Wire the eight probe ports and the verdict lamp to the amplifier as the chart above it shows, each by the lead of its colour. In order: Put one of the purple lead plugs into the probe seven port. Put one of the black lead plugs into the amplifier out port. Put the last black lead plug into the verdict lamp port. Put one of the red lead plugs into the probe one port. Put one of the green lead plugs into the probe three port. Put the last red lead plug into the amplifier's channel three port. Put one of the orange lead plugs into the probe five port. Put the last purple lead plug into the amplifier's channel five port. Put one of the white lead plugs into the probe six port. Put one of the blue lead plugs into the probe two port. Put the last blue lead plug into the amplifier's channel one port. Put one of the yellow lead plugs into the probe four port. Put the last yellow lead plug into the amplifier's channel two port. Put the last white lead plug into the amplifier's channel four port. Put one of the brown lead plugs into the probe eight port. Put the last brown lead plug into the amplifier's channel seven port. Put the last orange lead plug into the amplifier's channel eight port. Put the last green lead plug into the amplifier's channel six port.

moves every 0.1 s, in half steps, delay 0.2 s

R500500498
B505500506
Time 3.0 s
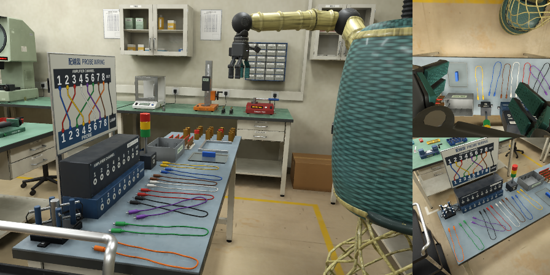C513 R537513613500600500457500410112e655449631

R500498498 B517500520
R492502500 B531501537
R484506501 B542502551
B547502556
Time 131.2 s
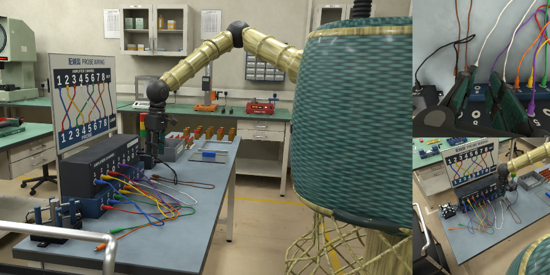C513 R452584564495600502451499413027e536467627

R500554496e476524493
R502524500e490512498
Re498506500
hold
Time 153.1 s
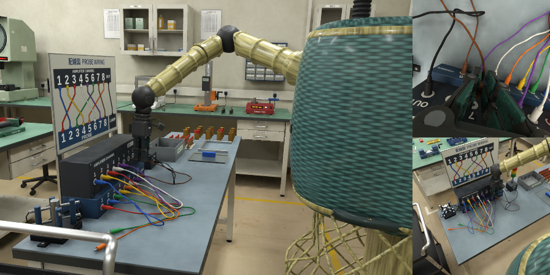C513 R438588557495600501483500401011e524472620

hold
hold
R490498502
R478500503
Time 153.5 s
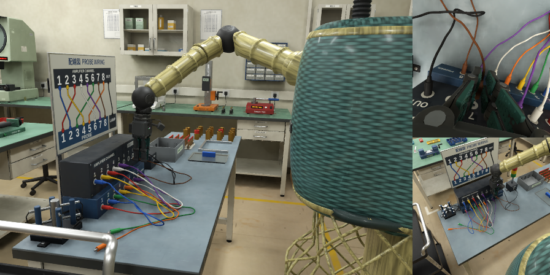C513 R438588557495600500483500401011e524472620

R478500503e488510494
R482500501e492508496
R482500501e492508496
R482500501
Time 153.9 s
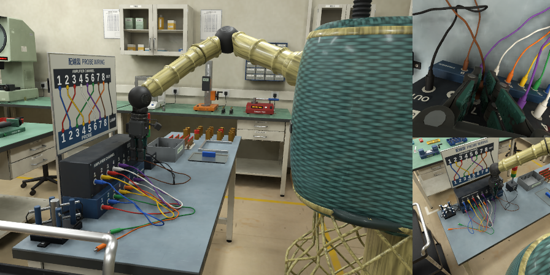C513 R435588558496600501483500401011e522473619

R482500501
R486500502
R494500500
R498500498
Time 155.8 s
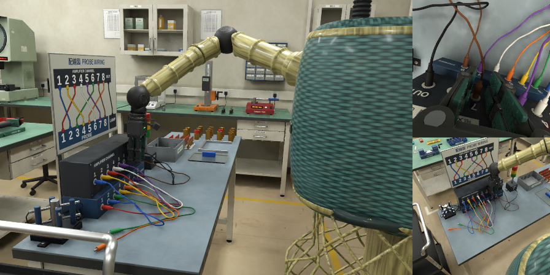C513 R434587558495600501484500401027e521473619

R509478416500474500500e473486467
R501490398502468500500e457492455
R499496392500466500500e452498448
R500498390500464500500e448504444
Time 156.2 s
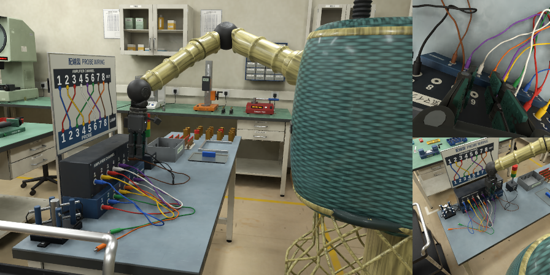C513 R436581544494600500497500400027e520469616

R497500392500466500500e448506442
R497502392498466500500e450504438
R497500392498466500500e454504439
R499498390500466500500e454508437
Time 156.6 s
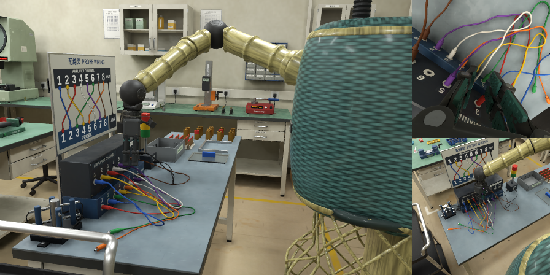C513 R435581521495600499524501403027e509469603

R499500392500466500500e454510435
R497500392498466500500e456512433
R497500390498466500500e458512429
R499502392500466500500e460516427
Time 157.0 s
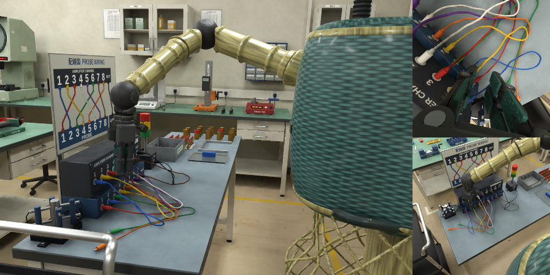C513 R435581496496600498548500413027e498470588

R497498392498466502500e462516425
R497498392498466502500e464520425
R499502392500466500500e466520421
R499512398500468500500e468526421
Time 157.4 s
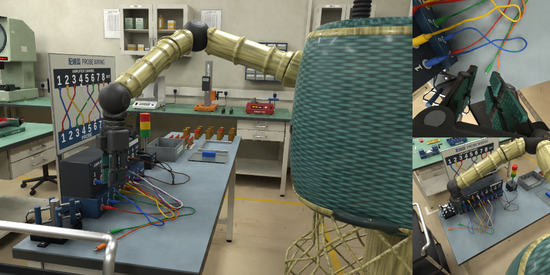C513 R434580472496600497570500428027e489473572

R499528412498470502500e474532433
R500560446498482502500e477544453
R501586478e481554471
R500580496e486546486
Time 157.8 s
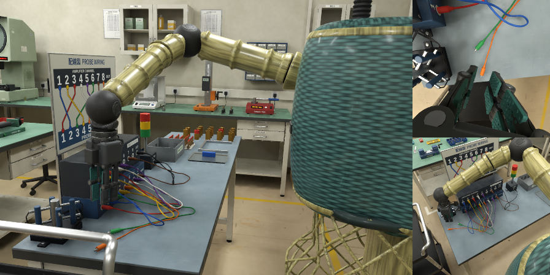C513 R434585451497600496585500447027e482479555

R502560502e492534494
R502528500
R502510500500500500500
hold
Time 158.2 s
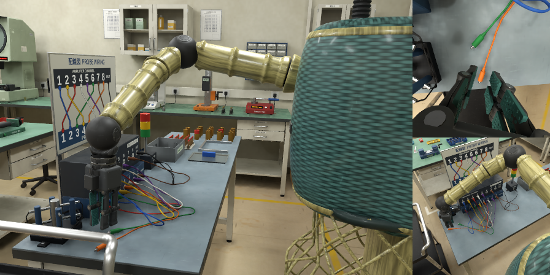C513 R434601450497600496585500447027e479489550

hold
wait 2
R500500502
hold
hold
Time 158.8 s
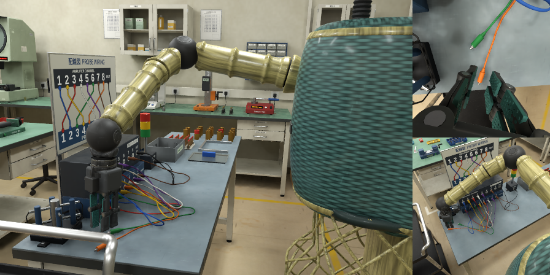C513 R434601450497600496585500447027e479490550

hold
R504520500500500500494
R506542498
R504552496e492534490
R502550498
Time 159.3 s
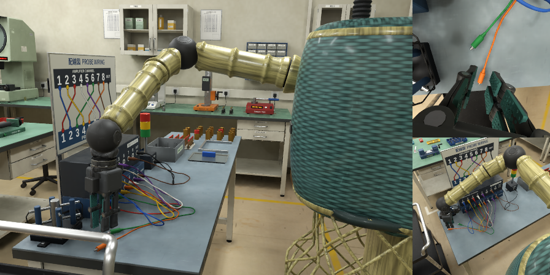C513 R434603450497600496585500447026e479491549

R504542500
R502528500
R500514500
R500504500
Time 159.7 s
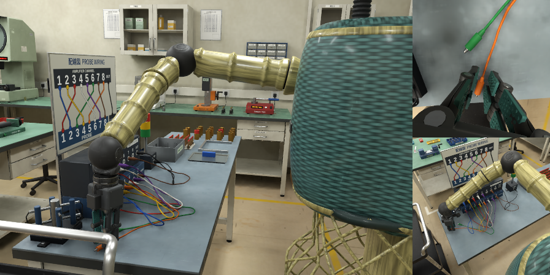C513 R434614450498600496585500447021e477497547

R500502500500500500480
hold
hold
hold
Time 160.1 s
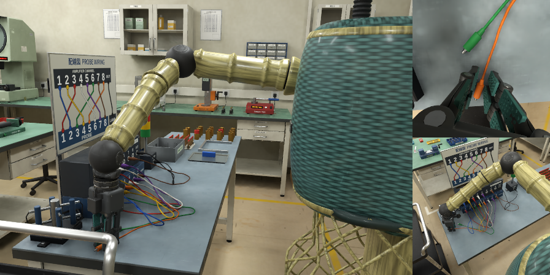C513 R434615450497600496585500447019e477498547

R502498498
R502478498e502492506
R502452502e506474514
R518432513500506500500e511452524
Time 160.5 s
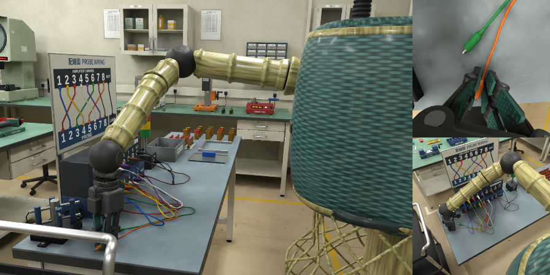C513 R435615450498600496585500447012e477498547

R541428523500514500500e519436539
R565440534500522500500e523434545
R581456545500528498500e526436551
R589466549500530496500e528440549
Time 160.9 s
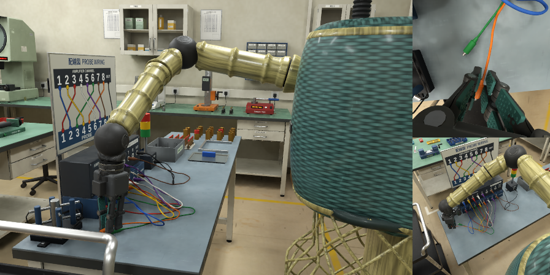C513 R439602452496600496582501443012e480488552

R590468551500532496500e530444549
R586468557500532498500e534448553
R580468565500534498500e538450557
R572472576502534496500e542454563
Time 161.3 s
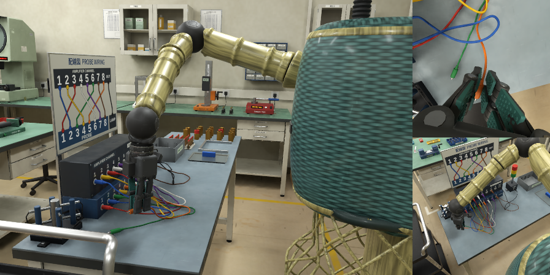C513 R458594463495600496567500426012e486474563

R561474584502534496500e546460569
R551476590500536498500e552464576
R543478595500536498500e558468580
R533482601502536498500e561476584
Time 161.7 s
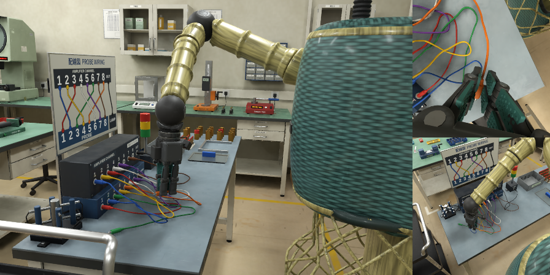C513 R474587479495600497546500411012e496463577

R525486603502536498500e565484584
R515486605502534498500e569490586
R509488606502534498500e571494582
R501490608502536500500e576494578
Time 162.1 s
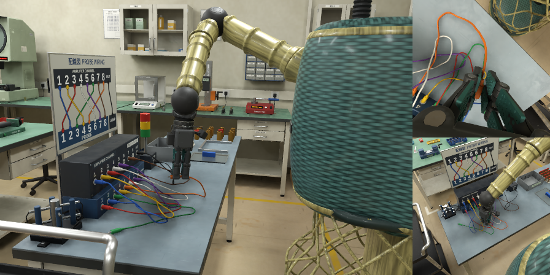C513 R481583501495600498520499402012e510458596

R489492606502536500500e574500574
R477494603502530498500e566506564
R463496599502522500500e558510554
R449500594502512500500e547516545
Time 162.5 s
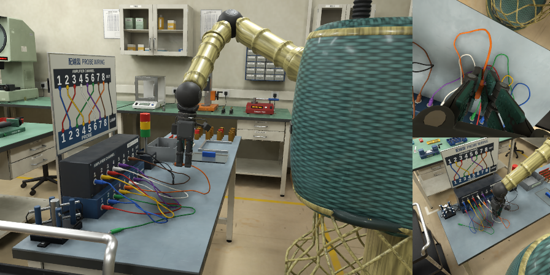C513 R482581524495600500494499400012e526457615

R439502588e531520533
R427506580e513520520
R418508569e500522512
R414508565e490522504
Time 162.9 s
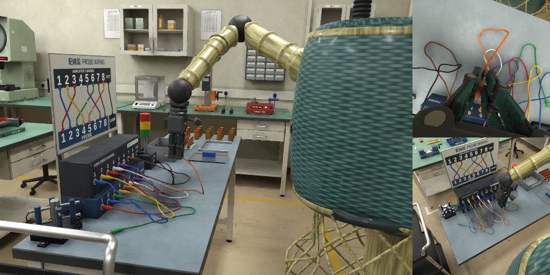C513 R472580545495600500484499401012e537461625

R412508563502502502500e484522499
R414512559e478524495
R420518552e474524493
R439522534e474522491
